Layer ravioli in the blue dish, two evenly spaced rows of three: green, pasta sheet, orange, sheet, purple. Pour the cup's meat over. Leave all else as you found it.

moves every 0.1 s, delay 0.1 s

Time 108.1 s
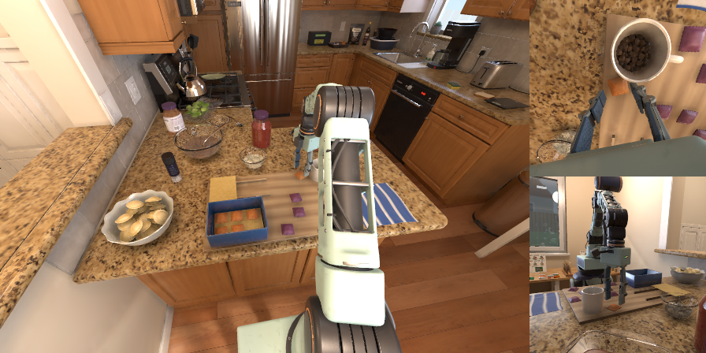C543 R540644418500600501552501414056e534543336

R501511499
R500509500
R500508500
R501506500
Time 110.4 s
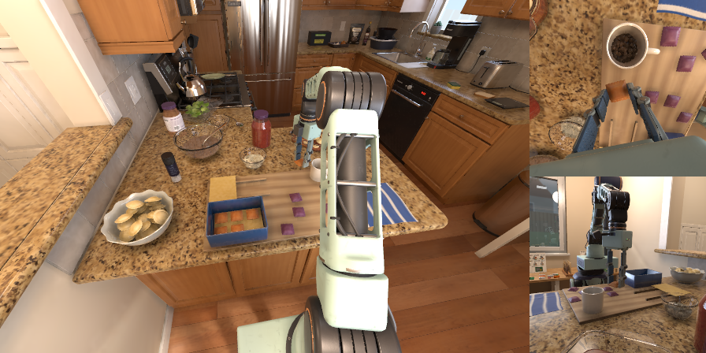C543 R537628412500600499549499413042e532534329

R467498458495507499500
R466498457495507499500
R467497457495507498500
R467498458495507498500
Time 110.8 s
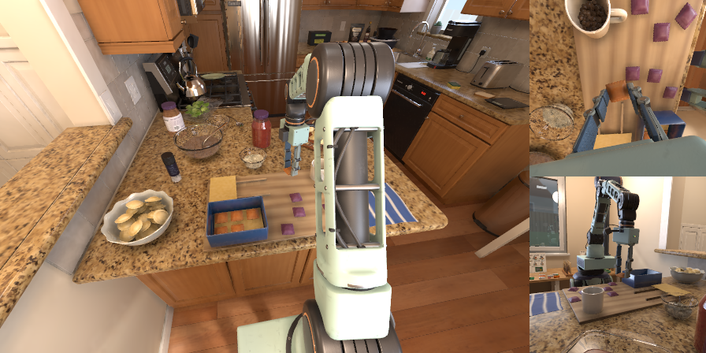C543 R523625394502600493540493409042e525523319

R467498458495507499500
R466498457494507499500
R466498457494507499500
R466498458495507498500
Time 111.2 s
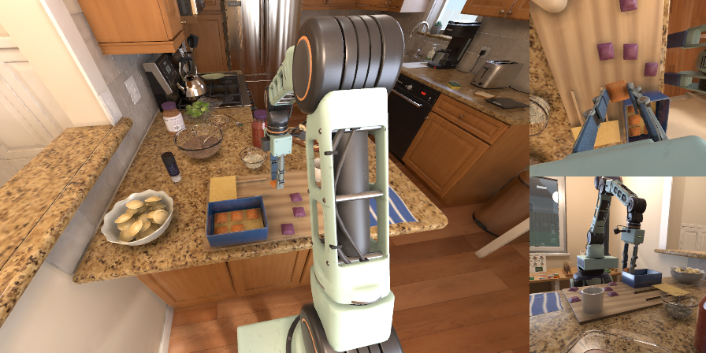C543 R509624376504599486530486406042e519516309

R468498459495507498500
R470499462495507499500
R476504468496505500500
R483509475497504500500
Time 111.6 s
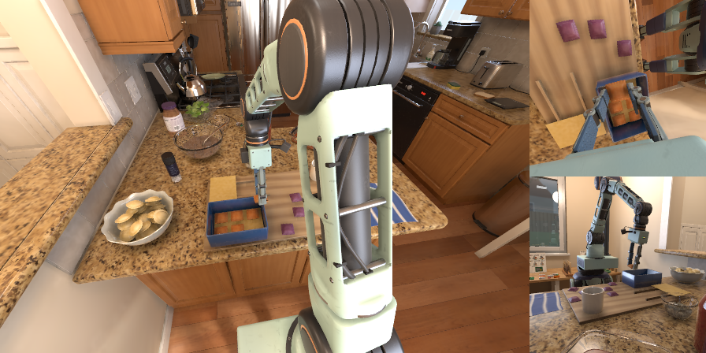C543 R495624358504598479519479404042e515512301

R491511484
R496511492499501500500
R499507497
hold
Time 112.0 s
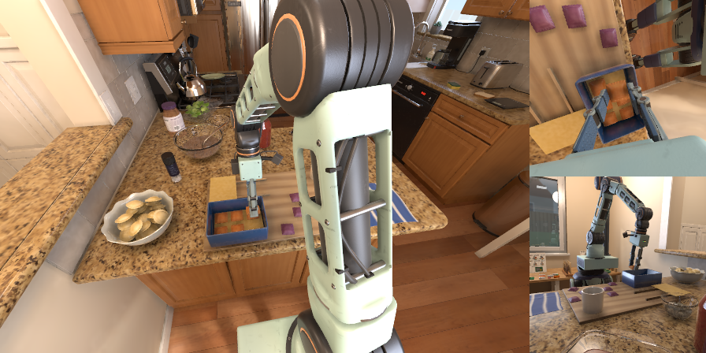C543 R490628351504597477516477404042e513512299

hold
hold
R501511497
R501521494e501503508
R501524493
